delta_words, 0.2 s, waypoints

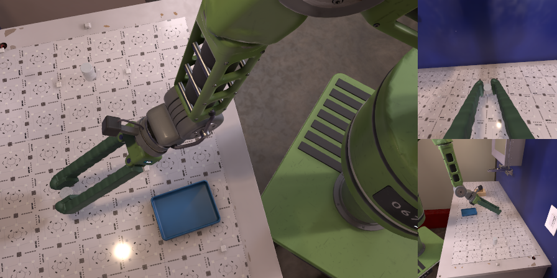R -259 829 196, -76 58 -28, -35 1 94, 23. Camera 889, 1 94 35, 100 -1 0

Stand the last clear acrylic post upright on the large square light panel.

R down 15 near 1 open 24
